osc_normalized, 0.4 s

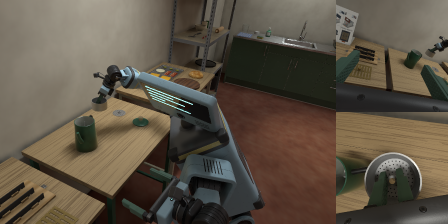R 648 -347 1017, 46 -1 -89, -2 -100 0, 16. L 304 424 1185, 84 -53 -12, -51 -84 16, 110. Base. Camera 265 888 1699, -2 -87 -50, -100 -3 9

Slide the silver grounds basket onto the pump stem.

[0.081, 0.343, 0.117, 0.002, -0.008, 0.164, 1.00, 0.000, 0.000, 0.000, 0.000, 0.000, 0.000, -1.00, 0.000, 0.000, 0.000]
